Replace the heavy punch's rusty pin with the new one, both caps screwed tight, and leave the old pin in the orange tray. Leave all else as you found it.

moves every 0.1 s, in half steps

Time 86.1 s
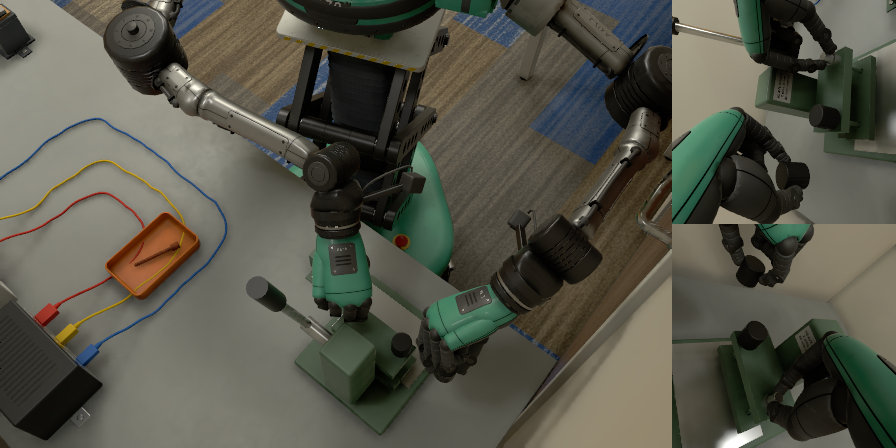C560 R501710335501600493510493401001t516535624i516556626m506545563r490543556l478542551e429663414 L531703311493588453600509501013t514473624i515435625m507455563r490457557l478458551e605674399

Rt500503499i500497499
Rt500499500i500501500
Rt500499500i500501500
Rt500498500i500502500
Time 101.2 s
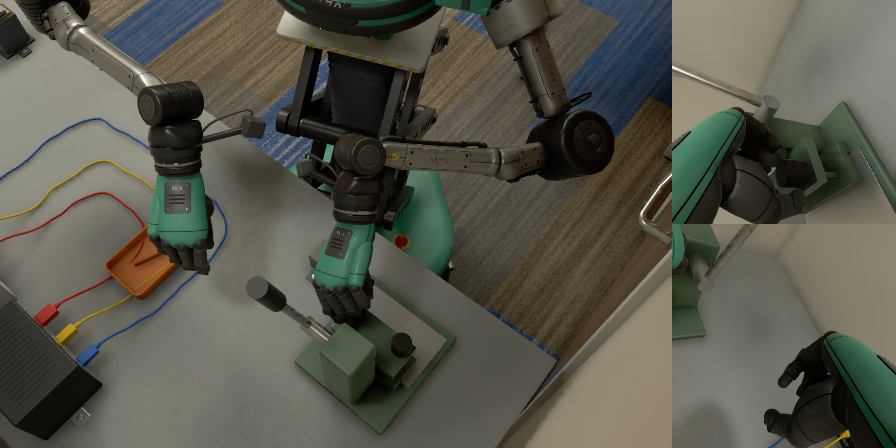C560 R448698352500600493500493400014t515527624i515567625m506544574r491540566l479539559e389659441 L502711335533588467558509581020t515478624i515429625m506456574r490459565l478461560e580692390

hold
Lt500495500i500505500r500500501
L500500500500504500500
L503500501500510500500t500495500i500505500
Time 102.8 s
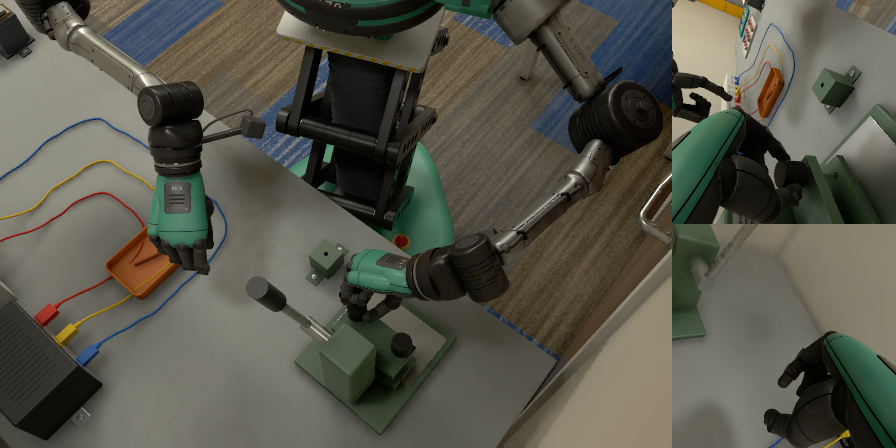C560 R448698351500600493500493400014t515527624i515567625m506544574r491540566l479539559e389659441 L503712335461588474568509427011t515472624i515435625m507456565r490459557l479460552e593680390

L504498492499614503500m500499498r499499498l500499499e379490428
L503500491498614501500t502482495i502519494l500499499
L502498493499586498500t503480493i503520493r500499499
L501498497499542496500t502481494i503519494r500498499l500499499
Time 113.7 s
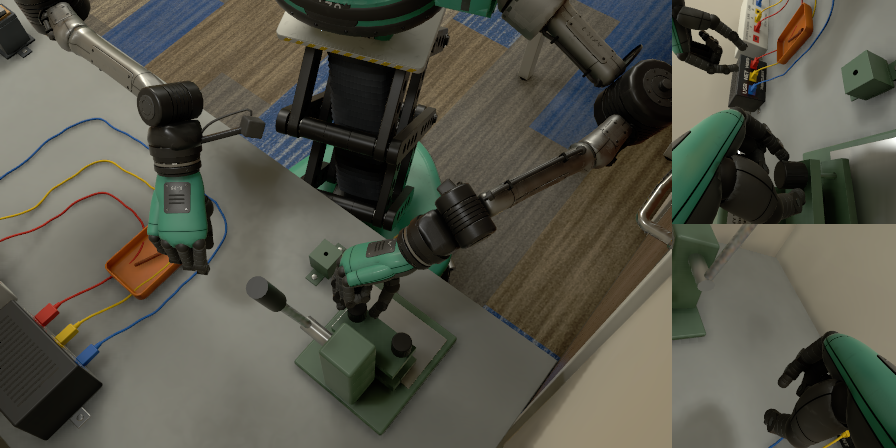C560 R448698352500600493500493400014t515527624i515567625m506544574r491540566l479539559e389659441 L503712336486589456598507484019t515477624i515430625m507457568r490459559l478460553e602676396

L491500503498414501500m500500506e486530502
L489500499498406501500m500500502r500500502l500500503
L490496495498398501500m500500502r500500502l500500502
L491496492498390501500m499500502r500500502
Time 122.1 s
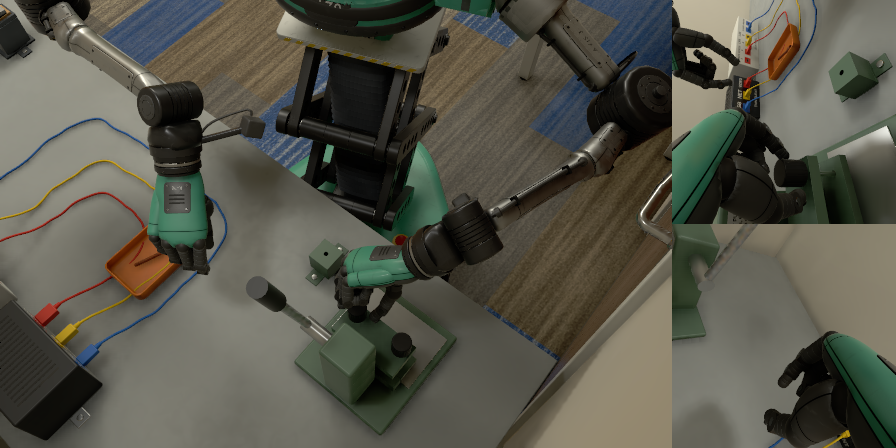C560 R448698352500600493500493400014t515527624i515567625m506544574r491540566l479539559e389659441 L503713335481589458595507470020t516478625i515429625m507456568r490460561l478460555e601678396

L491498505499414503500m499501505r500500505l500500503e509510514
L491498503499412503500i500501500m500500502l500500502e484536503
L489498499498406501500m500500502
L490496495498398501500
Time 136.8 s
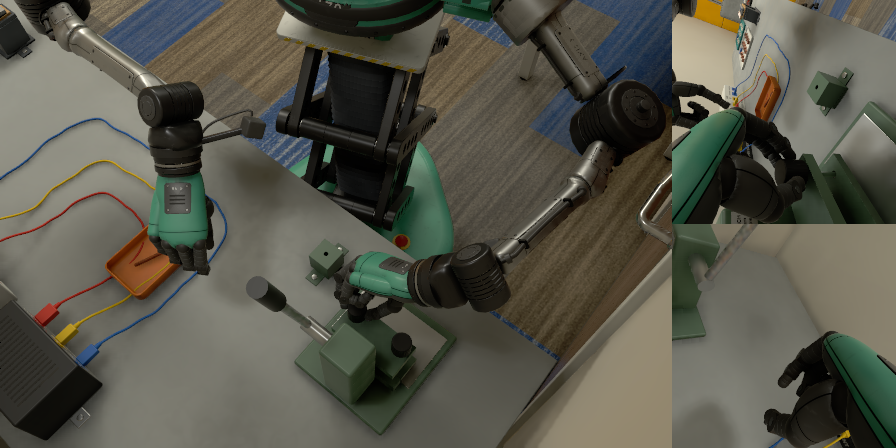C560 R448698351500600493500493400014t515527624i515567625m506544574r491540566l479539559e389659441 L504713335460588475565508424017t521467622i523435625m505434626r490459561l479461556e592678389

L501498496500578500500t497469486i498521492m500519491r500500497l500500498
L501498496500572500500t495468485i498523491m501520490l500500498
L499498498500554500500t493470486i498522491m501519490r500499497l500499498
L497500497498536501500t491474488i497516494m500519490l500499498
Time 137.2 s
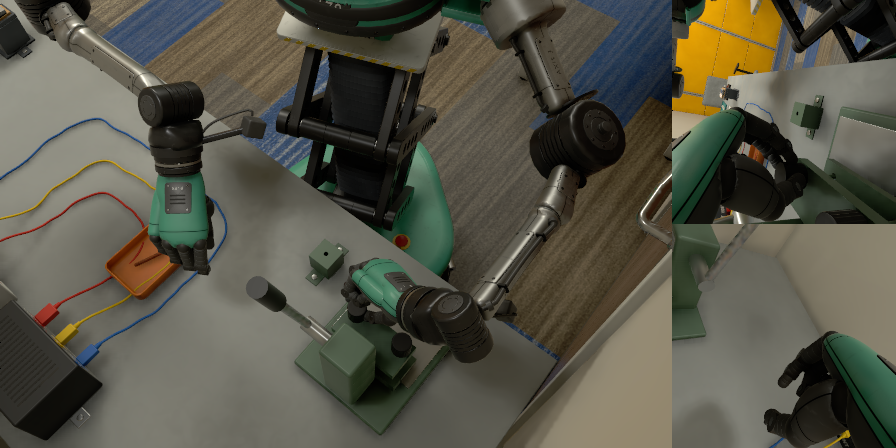C560 R448698351500600493500493400014t515527624i515567625m507544574r491540566l479539559e389659441 L504712335453588495527509404012t523465622i524441624m505434626r490459558l479460553e577678380

L495500497498526501500t490477490i498511496m500517491r500499498
L492500496500524500500t489480492i498508498r499499498l500499499
L491500497500526500500t488482493i499507498m501516492l500499499
L491500497500522500500t487483493i499506498m501515492r499499499
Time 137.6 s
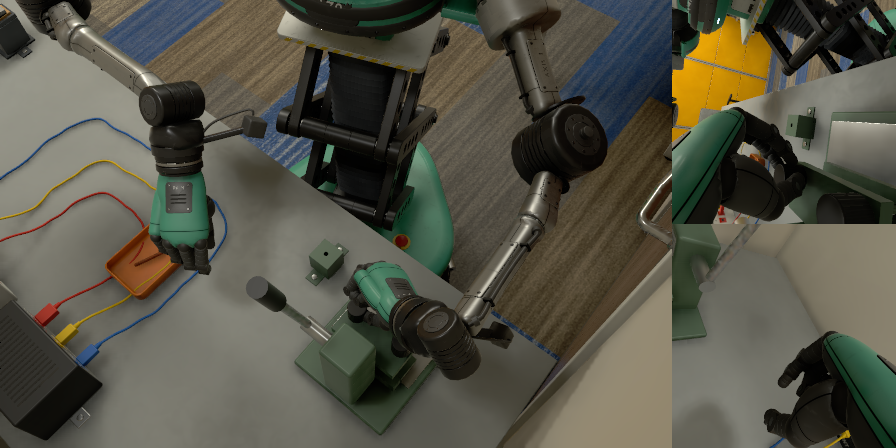C560 R449698351500600493500493400014t515527624i515567625m506544574r491540566l479539559e389659441 L505712335453588504509509401011t522464622i523442624m506434625r490458556l478459551e570676377

L489500497498514501500t485486495i499505498m501513494r500499499l500499499
Lt486486495i499505499m500513495
Li499504499m500516493
Lt487487495m500515494
L498500501500500500500t488488496i499503499m500513495
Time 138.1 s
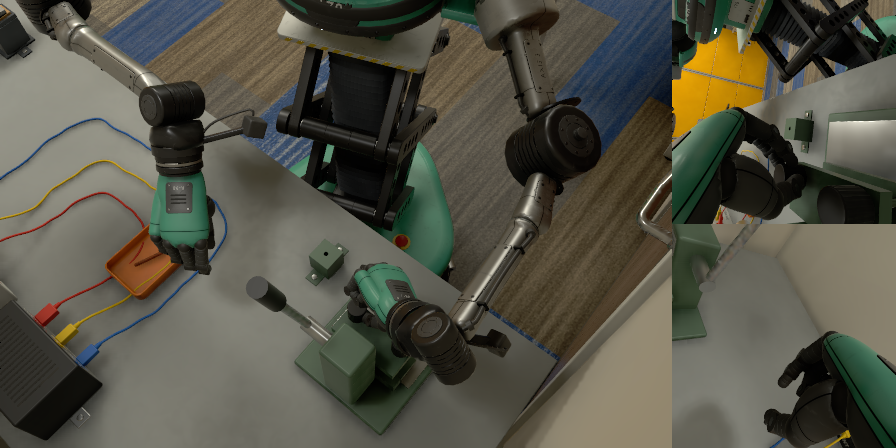C560 R449698351500600493500493400014t515527624i515567625m506544574r491540566l479539559e389659441 L505712335453588505506509401012t521465623i524442624m506433626r490457556l478458551e567675377

hold
Lm500514494
Li500501500m500515494
hold
L489498499t495494498m500507497
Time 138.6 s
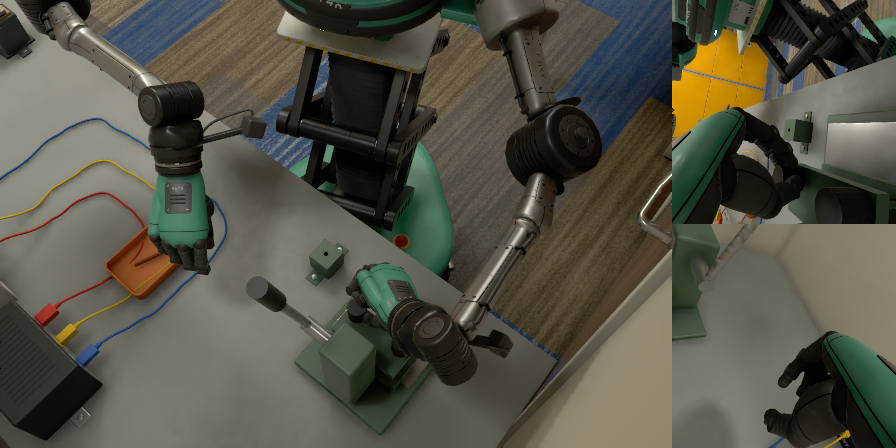C560 R448698351500600493500493400014t515527624i515567625m506544574r491540566l479539559e389659441 L506712335453588506505509401011t518465623i523443624m507434626r490457556l478458551e568675377

L484500501498498501500t501500500i500500499m499500500
L484500501498496501500t500501500i500499500m499499500
L485500501500494500500t498502500i500498500m499498500
L488500502500484500500t497502500i500497500m500498500
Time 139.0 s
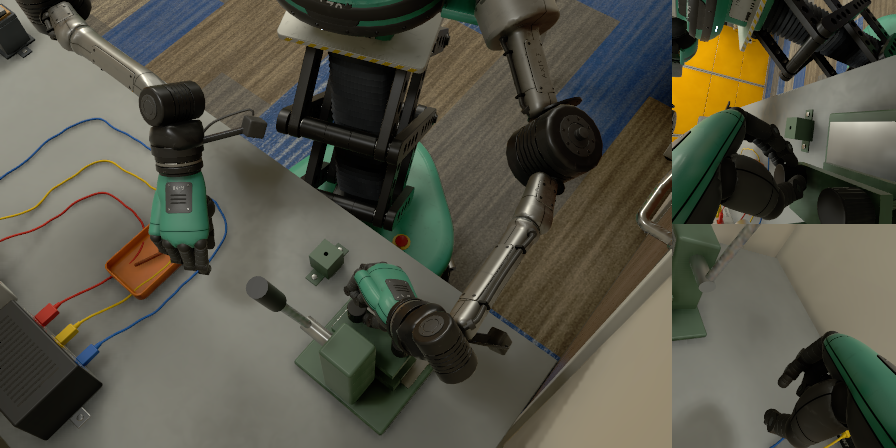C560 R448698351500600493500493400014t515527624i515567625m507544574r491540566l479539559e389659441 L505712335453588504508509401015t522467623i524442624m506431626r490457556l478458551e568676377

L489500504498472501500t497503500i500496500m500497500
L489500506498450501500t495510500i500488501m500494499r500500503l500501503
L492500507500424500500t493512501i500487502m500497500r500501503
L494500508501406502500t492511501i499487502m500499500r500502507l501502506e612512558
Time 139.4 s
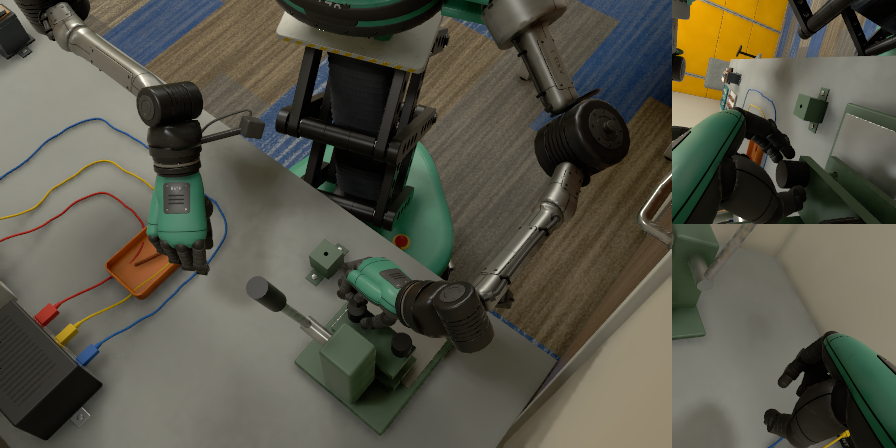C560 R448698351500600493500493400014t515527624i515567625m506544574r491540566l479539559e389659441 L503712335454588489539508408031t517475624i524431625m506427625r490458558l478459553e579679382

L499500509500400500500t496505501i500496501r500501504l500501504e614496564
L499500509500398500500t499500500i500501500l500500503e600480562
L494502508501398502500t501498500m500501500r500500502l500500502
L494498506501422504500
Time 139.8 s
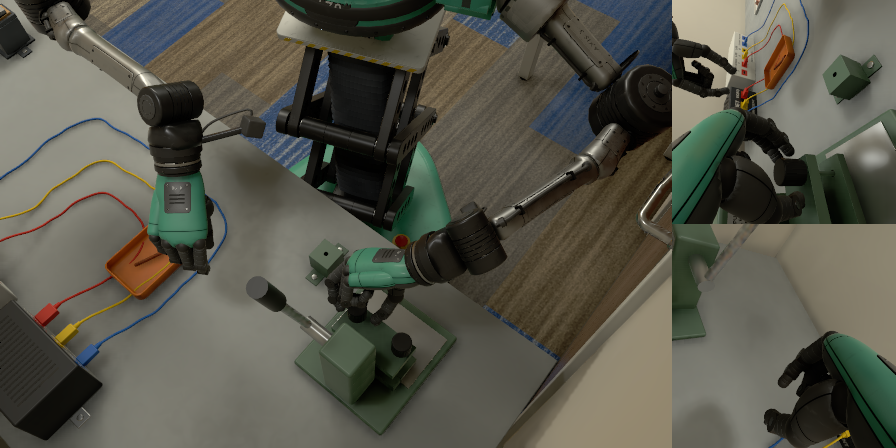C560 R448698351500600493500493400014t515527624i515567625m506544574r491540566l479539559e389659441 L503713335476588460592508462036t514479624i524428625m506428626r490459563l478460557e599676393

L496498506499460504500t501499500r500500502
Lr500500502l501500501
L500500500
hold
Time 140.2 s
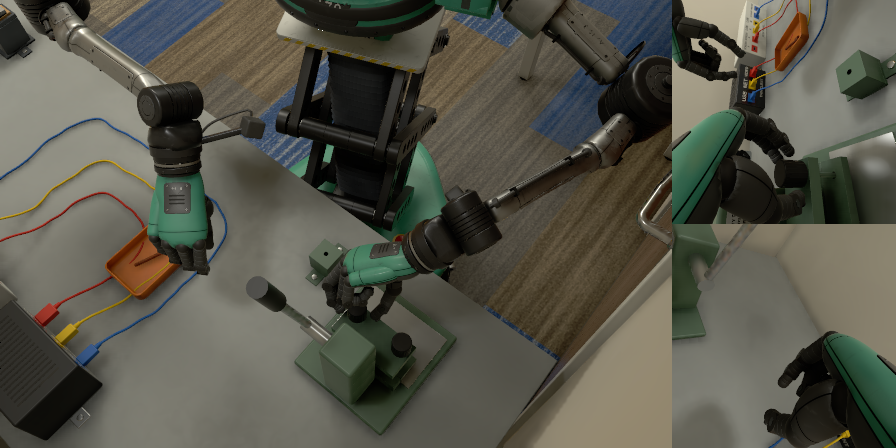C560 R448698351500600493500493400014t515527624i515567625m506544574r491540566l479539559e389659441 L503713335479588457595509471035t515478624i524428625m506428626r490459565l479460559e602675396

Lr500501501l500501501
hold
L501498502
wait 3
L498498501t500495500i500505500m500506500
hold
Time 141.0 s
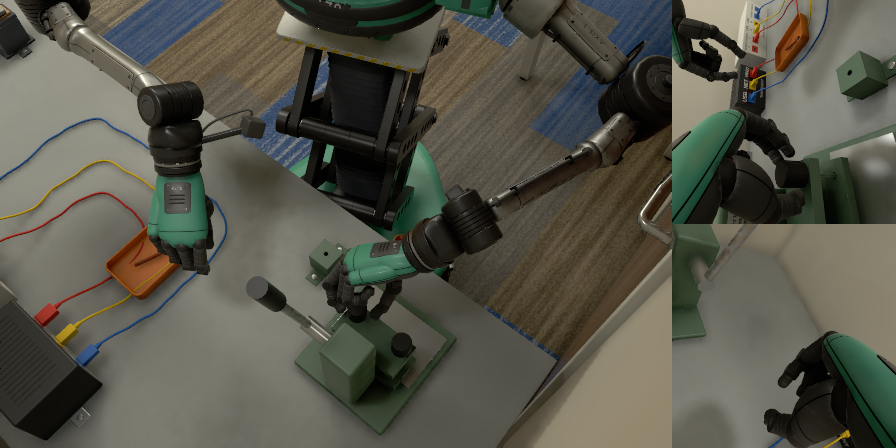C560 R448698351500600493500493400014t515527624i515567625m506544574r491540566l479539559e389659441 L503712336479588457595509471030t515476624i524431626m506431626r490460566l478461560e603675396

L500498500500504500500t500495500i500505500m500506499
L502498499500508500500t500496500i500505500m500502499
L502498499500516500500t500496500i500504500
L502498499500528500500t501495499i500503499m500504499
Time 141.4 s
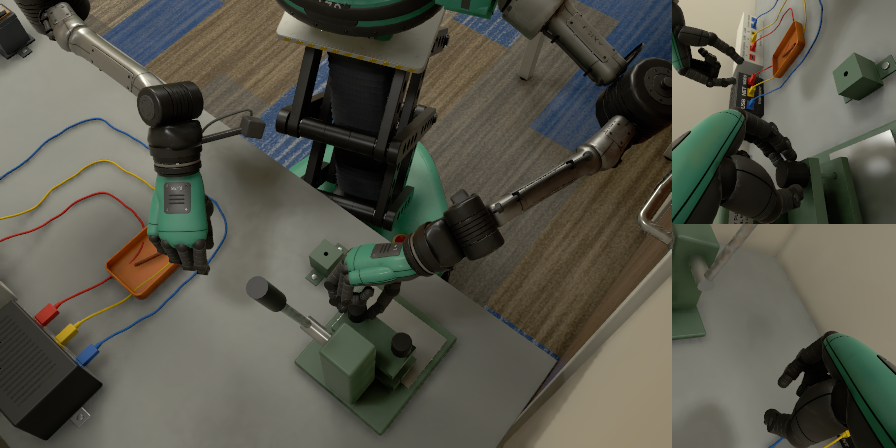C560 R448698351500600493500493400014t515527624i515567625m506544574r491540566l479539559e389659441 L503712336475588459593509463024t515473625i524435626m506433626r490460566l478461560e602675395

L505500496500548500500t502480494i499510497m499512496r500499498l501499498
L507500496500564500500t503467486i498516494m499518492r500500497
L504498494500574500500t502468486i497517494m499518492r500500497l501499497
L503498495498578501500t500473489i497515495r500500497
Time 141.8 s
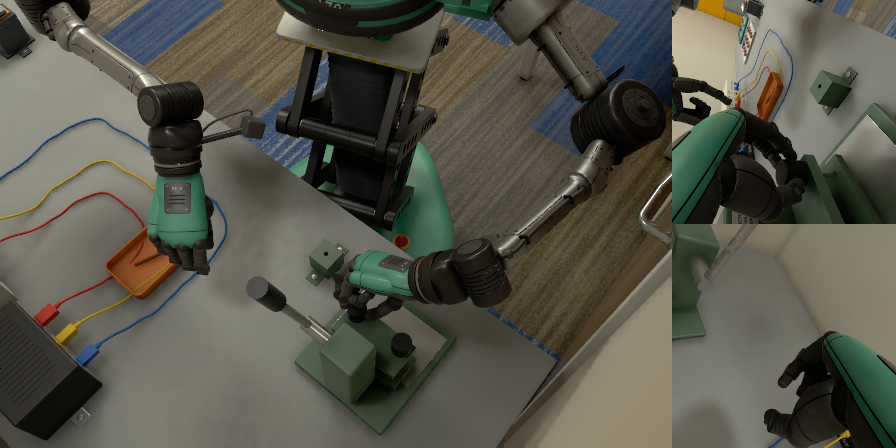C560 R448698351500600493500493400014t515527624i515567625m506544574r491540566l479539559e389659441 L503712335460588474568509427018t520468623i524435625m505434626r490460563l479460557e593679390

L503498495498578501500t498472488i497517494r500500497l500500498e418498449
L501498496500574500500t496471487i498519493m501520491r500500497l500500498
L499500496500558500500t494473488i498518493r500500497l500500498
L497500497500540500500t492476490i498513495m500518491l500499498
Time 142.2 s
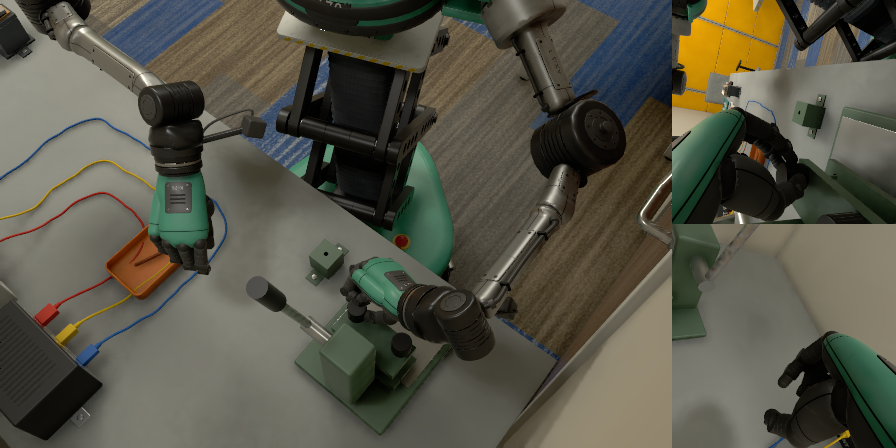C560 R448698351500600493500493400014t515527624i515567625m506544574r491540566l479539559e389659441 L504712335452588495528510405013t523465622i524441624m507434626r490460560l479460554e577678381

L495500497497528499500t490480492i498509497m499515493r500499497l500499498
L492500496497524499500t489483493i498505498l500499498
L492500496498526501500t488485494i499504499l500499498
L491500497500524500500t487486495r499499499l500499498
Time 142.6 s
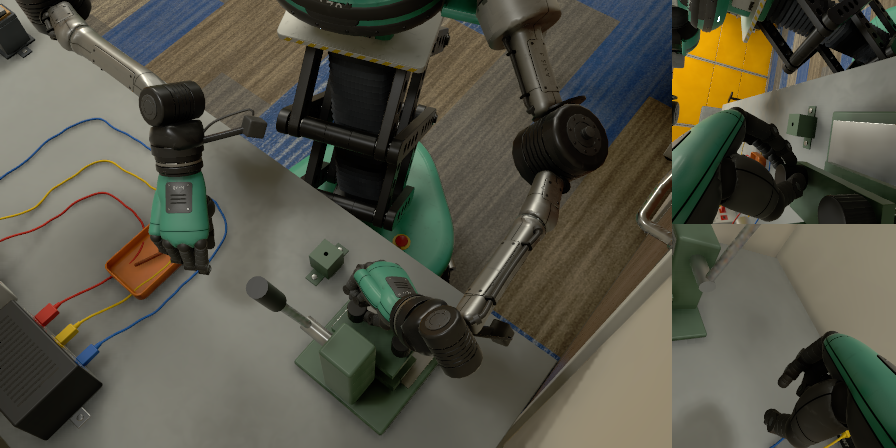C560 R448698351500600493500493400014t515527624i515567625m506544574r491540566l479539559e389659441 L505712335452588502513509401012t523465622i523441624m505434626r490459557l478459552e570677378

L491500499500516500500t486487495
L489500499t485485494i499506498m500517492r500499499
Lt486486495m500517493r500499499
Li500504499m500516493
L498500501500500500500t486487495i500503499
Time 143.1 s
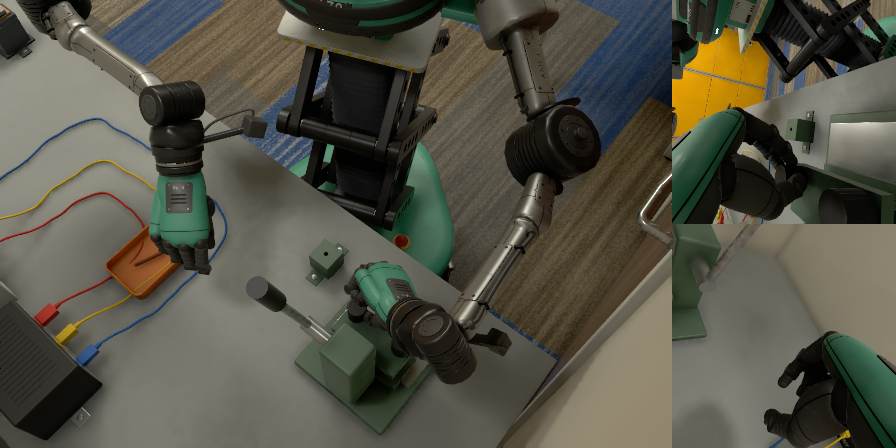C560 R449698352500600493500493400014t515527624i515567625m506544574r491540566l479539559e389659441 L505712335453588505506509401011t522465623i523442624m505435626r490458556l478458551e567676377

Lt486486495r500499500
Li500501500m501517493
Li499503499m501516493
Lt490489496m500514494
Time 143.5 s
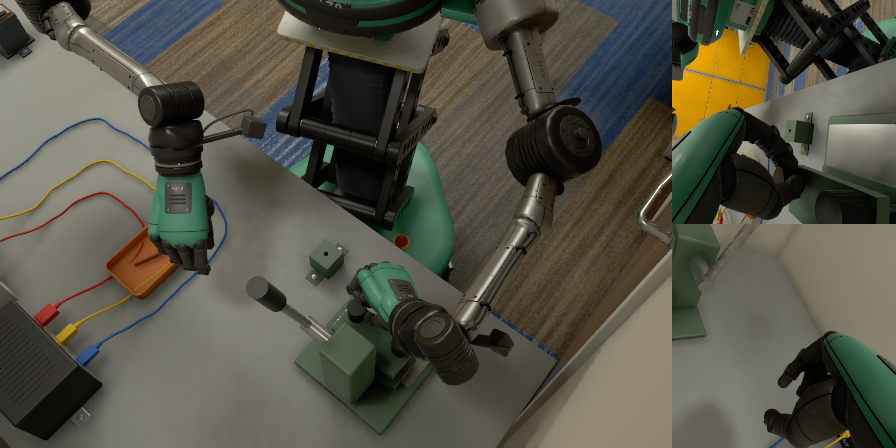C560 R448698351500600493500493400014t515527624i515567625m506544574r491540566l479539559e389659441 L506712335453588506506510401009t519465623i523446623m508436626r490457556l478458551e568676377

L487498500t496495498i500501499m499505498
L483498499498498501500t501500500i501498501m499499500
L483498499496496501500t500501500i501497501m499498500
L485500499498492501500t499502500i500496501m499498500
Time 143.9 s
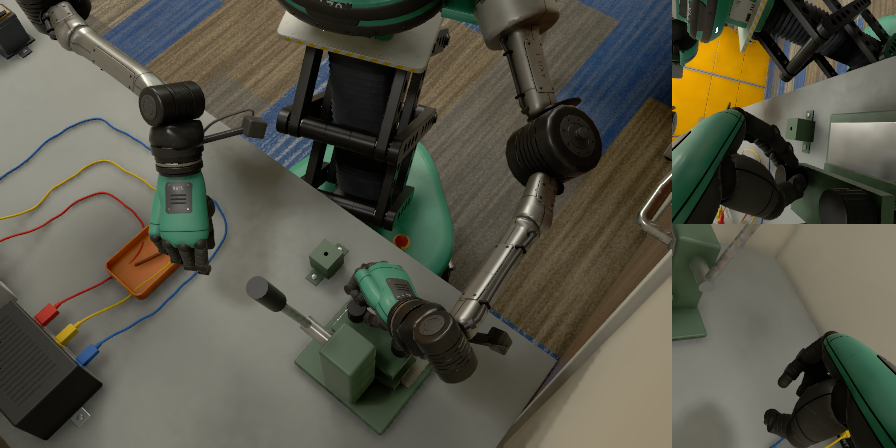C560 R448698351500600493500493400014t515527624i515567625m506544574r491540566l479539559e389659441 L505712335453588504507509401013t522466623i524444623m507433626r490457556l478458551e568676377

L488502502498482501500t498503500i500497500m499498500
L489502504500468500500t497505500i500494500m499497499
L489500506500442500500t494511501i501487502m499495499r500500503l500501501
L492500507500416500500t493512501i500485502m500497499r500502506l501502505
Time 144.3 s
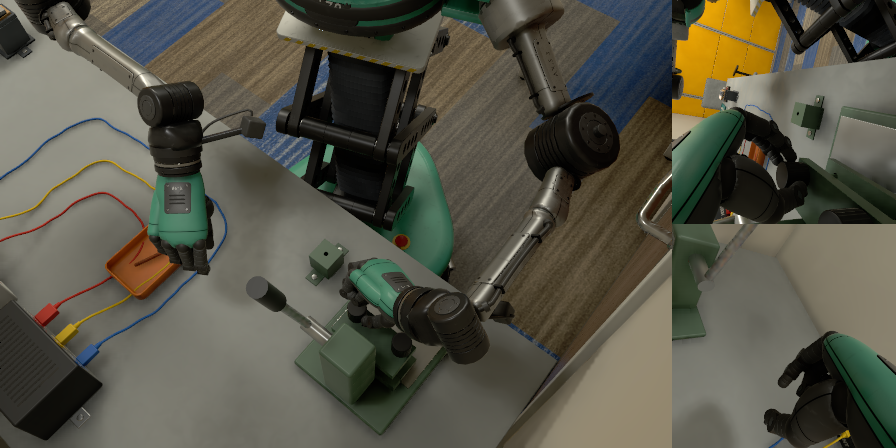C560 R448698351500600493500493400014t515527624i515567625m506544574r491540566l479539559e389659441 L503712335454588491535509407028t519474624i524434624m506428625r490457558l478459551e575679380

L497500509500402500500t492511501i499486502r500501504l500502504e617508562
L499500509500400500500t497503501i499496501r500502505l501501506e612490564
L497500509500400500500t500499500i500501500r500501504
L494500508501402502500r500502503l501500504
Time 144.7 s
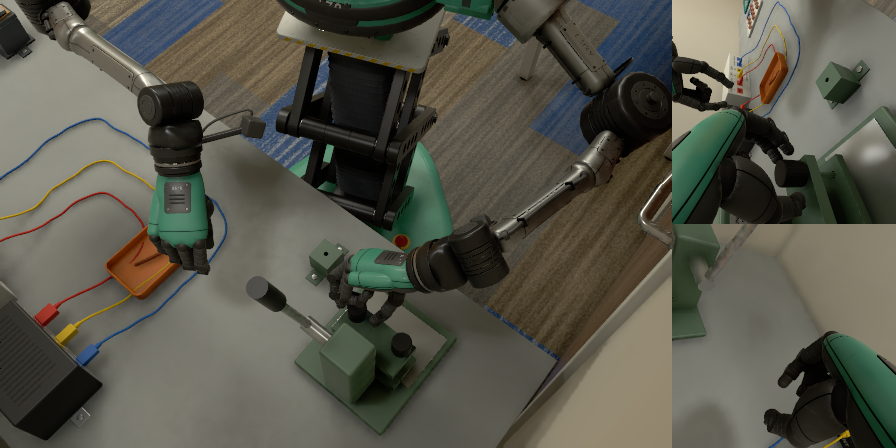C560 R448698352500600493500493400014t515527624i515567625m506544574r491540566l479539559e389659441 L503713335472589463587507451037t514480624i524427625m506428625r490459564l479461558e596678392

L494498506499432504500t501498500i500502500r500500502l500500502
L495496504499468504500r500500502
hold
hold
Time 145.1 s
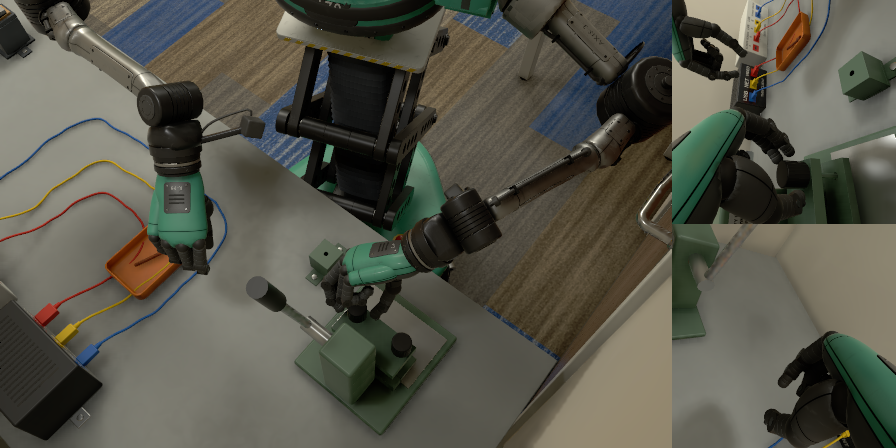C560 R448698352500600493500493400014t515527624i515567625m506544574r491540566l479539559e389659441 L503712335479588457596509472035t515478624i524428625m506428625r490460566l479461559e602675396

hold
L501500502
hold
L501500502
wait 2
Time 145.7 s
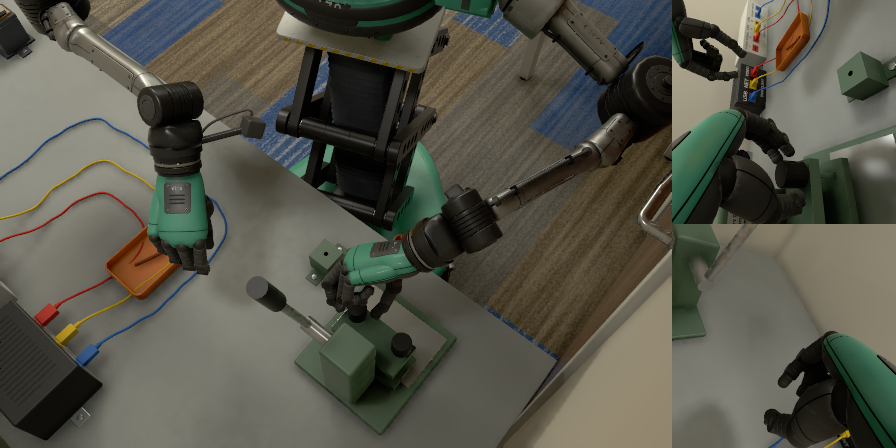C560 R448698351500600493500493400014t515527624i515567625m506544574r491540566l479539559e389659441 L503712336479588457595509472035t515478624i524428625m506428625r490460566l479461559e602675396

L500500500500502500500t500498500i500502500m500501500
Lt500495500i500505500m500505500
L499500498500504500500t500495500i500505500
L500500500500508500500t500495500i500506500m500505500
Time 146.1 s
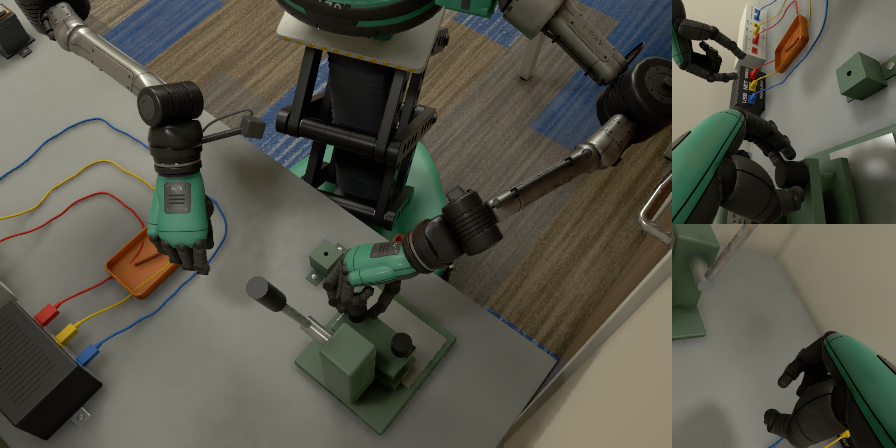C560 R448698351500600493500493400014t515527624i515567625m506544574r491540566l479539559e389659441 L503712336478588458595509469026t515474625i524433626m506432625r490460566l479461559e602675396

L500500500500516500500t500495500i500505500m500505500
L502500499500526500500t500499500i500501500m500501500
L505500496499546498500t502483495i499507498m500507497r500500498l500500499
L506500494497566499500t503467486i498515494m499515493r500500497l500500497
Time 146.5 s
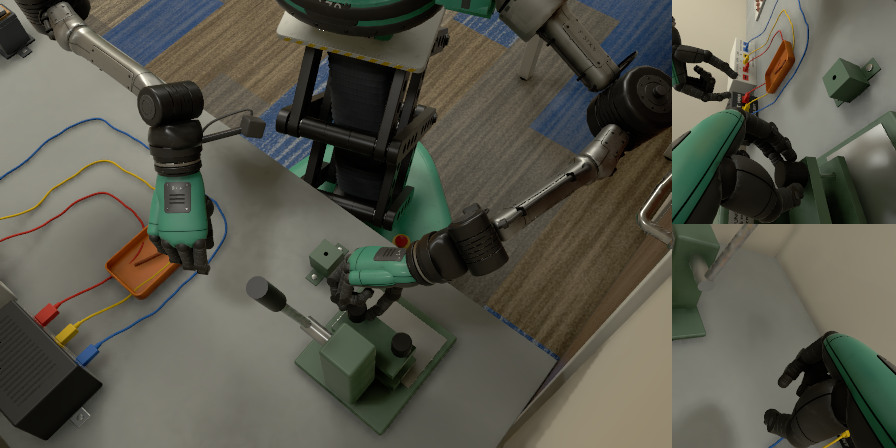C560 R448698352500600493500493400014t515527624i515567625m506544574r491540566l479539559e389659441 L503713335469588464585508447021t516470624i524435625m506433625r490460565l478461559e599677394

L504500492498576501500t504461481i497520492m499520491l501500497
L503498495501578502500t501468485i497518493m499518492r500500497
L501498496500578500500t500466484i497521492m500520490r500500497l501499498
L501498496500578500500t497469485l501500498e409486448
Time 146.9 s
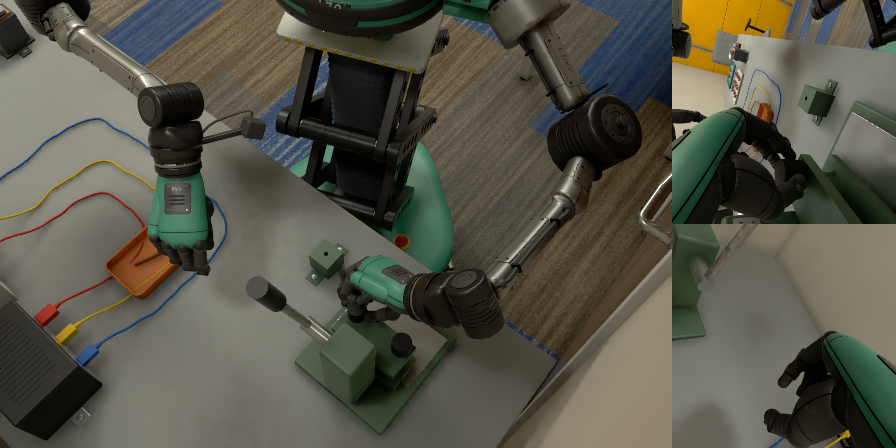C560 R448698351500600493500493400014t515527624i515567625m506544574r491540566l479539559e389659441 L503713335454588485546509411016t524465622i524435625m504434626r490460562l479460556e585681385

L499500496500578500500t493472487i498521492m501518490r500500497l500500498
L499498503500478500500t491474488i497518493l500500498
Lt490475489i497515494r500500497l500500498
hold
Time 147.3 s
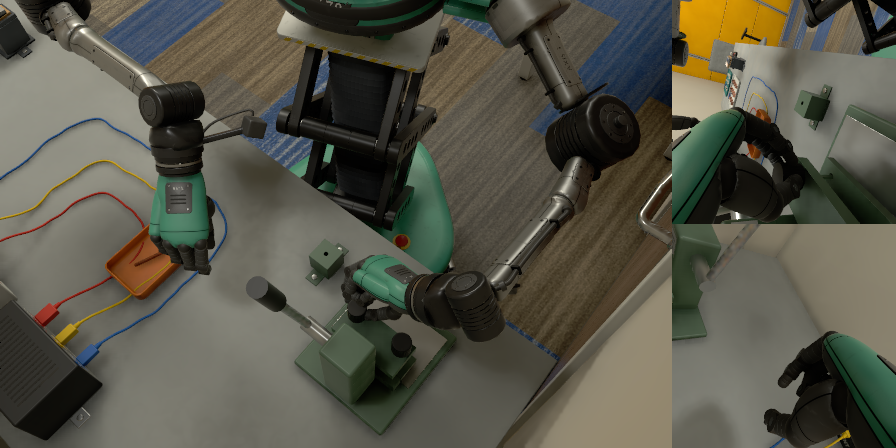C560 R448698351500600493500493400014t515527624i515567625m506544574r491540566l479539559e389659441 L505713335456588485547509412013t519465622i524441624m505433626r490460559l479460553e584680384

Lt495472488m500524489r500499498l500499498
hold
L496500499500500500500t493474489i497511496m501520491
Lr499499499l500499499
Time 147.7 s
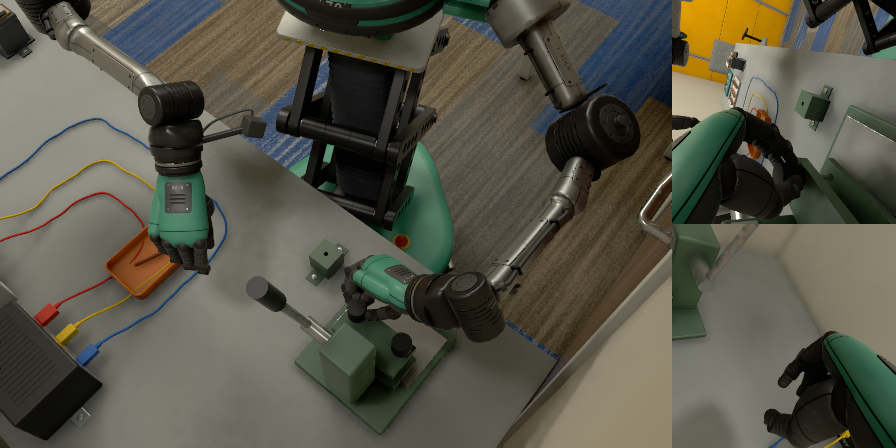C560 R448698352500600493500493400014t515527624i515567625m506544574r491540566l479539559e389659441 L505713335456588485547509412013t519465623i524441624m505433626r491459557l479459552e584680384

Li498511496
Lt493473488r499499499
Lm497521490r500498499
hold
Lt495483494i499505499m499513495r500499500
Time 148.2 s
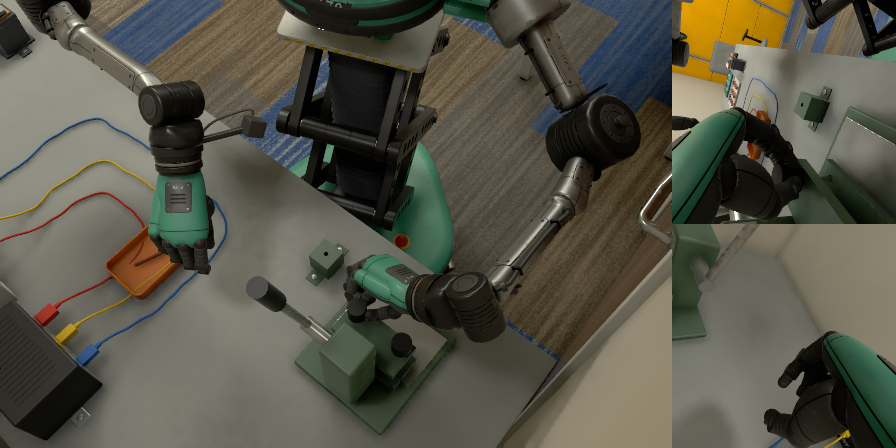C560 R448698352500600493500493400014t515527624i515567625m506544574r491540566l479539559e389659441 L505713336456588485547509412012t517465623i523443623m506433626r490457556l478458551e584680384

Lt500497499i500501500m501503499r500501500
Lt501501500i500498500m501499500
Lt500501500i500497500m501499500r500501500
Lt499501500i500497500m501499500
Lt499502500i500497501m501498500
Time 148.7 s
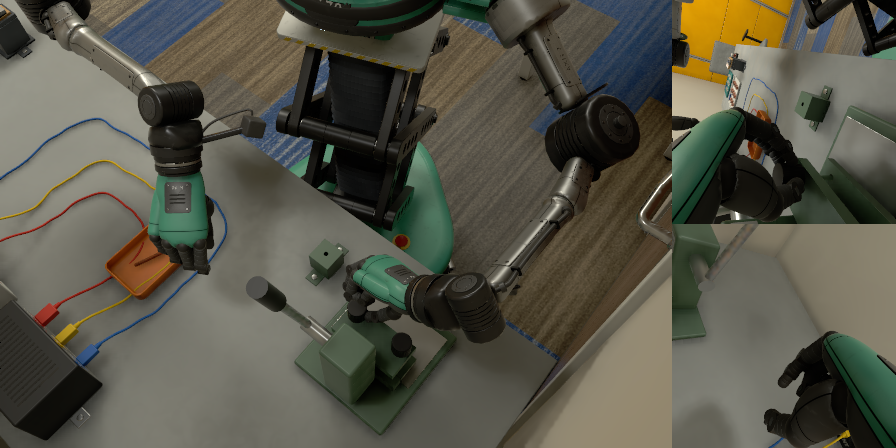C560 R448698352500600493500493400014t515527624i515567625m506544574r491540566l479539559e389659441 L505713335455588485547509412017t519468623i524441623m508431626r490458556l478458551e583680384

Lt498509500i500490501m500494499r500501502l500501502
Lt496513501i500486502m499494499r500501503l500501503
Lt495513501i500485501m499497499r500501507l501503504
Lt498506501i500494501m499501500r500501506l501501505
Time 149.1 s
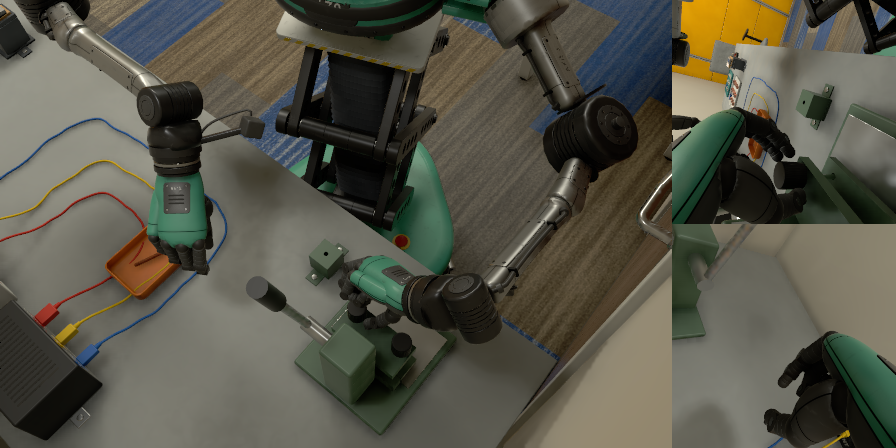C560 R448698351500600493500493400014t515527624i515567625m506544574r491540566l479539559e389659441 L504713335455588485547509412035t516477624i524430625m508425625r490459558l478459553e583680384

L502496499t499500500m499502500
L499488498498498501500i500502500r500500502l500500503
L497476499r500500502
L497468499r500500502l500500502
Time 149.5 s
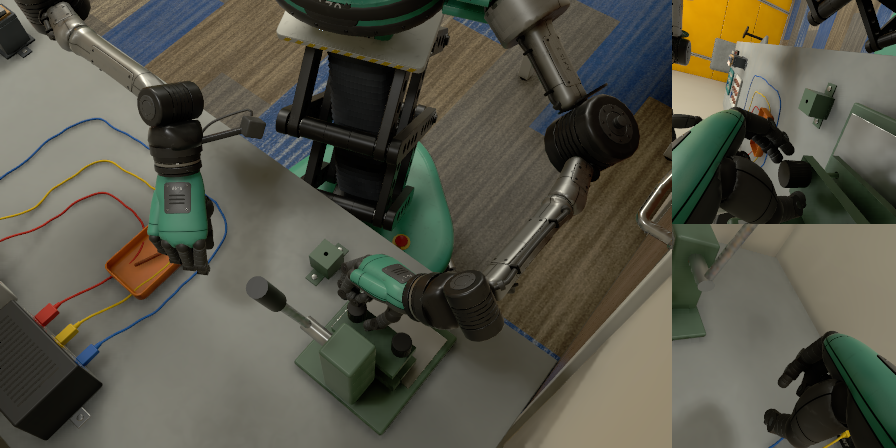C560 R448698351500600493500493400014t515527624i515567625m506544574r491540566l479539559e389659441 L504711335455588484548509413038t515479624i524427625m506427625r490460564l479461558e583680384

L504464501500490500500
L518466504500466500500
L534474506500438500500
L546488500500412500500
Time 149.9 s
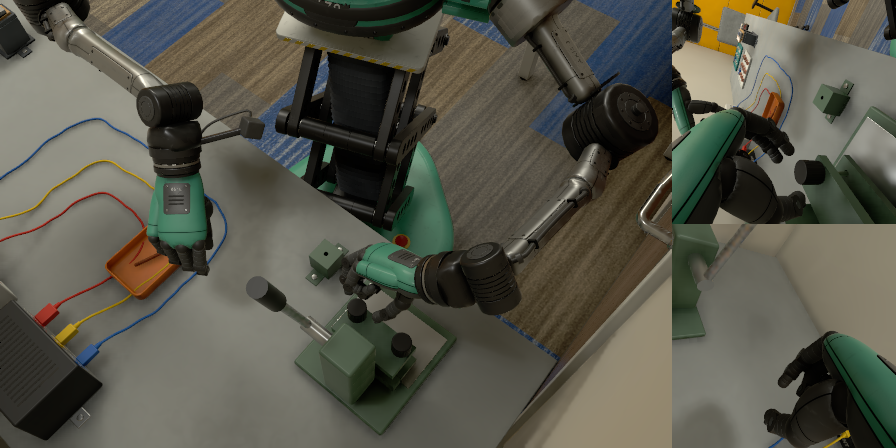C560 R448698351500600493500493400014t515527624i515567625m506544574r491540566l479539559e389659441 L506705335459588477561508421038t515479624i524427625m506427625r490460566l478460559e592677388

L546496485500398500500e602454572
L536500463501398502500e570452553
L524500450501412502500
L515502449499430503500
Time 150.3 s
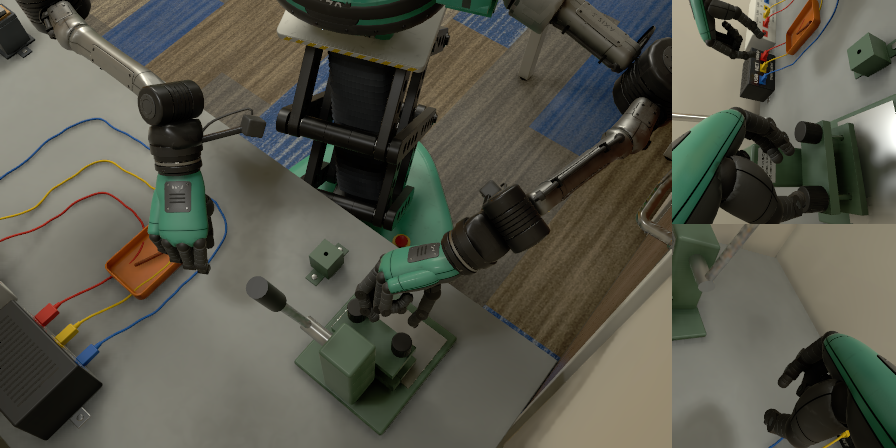C560 R448698352500600493500493400014t515527624i515567625m506544574r491540566l479539559e389659441 L515704329482588456597508478037t515479624i524427625m506427625r490460566l478460559e607670399

L508500461498452501500
L506500479498474501500
hold
hold
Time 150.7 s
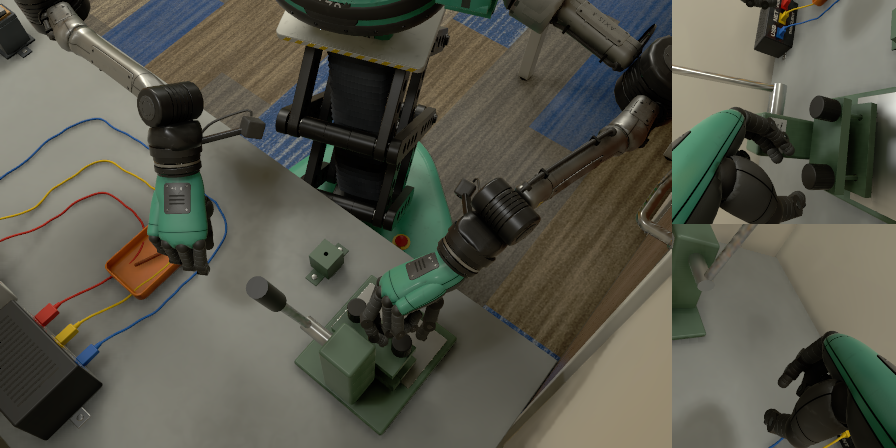C560 R448698351500600493500493400014t515527624i515567625m506544574r491540566l479539559e389659441 L517704322495588452599509507037t515479624i524427625m506427625r490460566l478460559e607669399

hold
L500520500i500501500m500501500
L502538499t501493499i499504499m500504499r500500499l500500499
L503544501t500499500i500501500m500501500r500500501l500501500
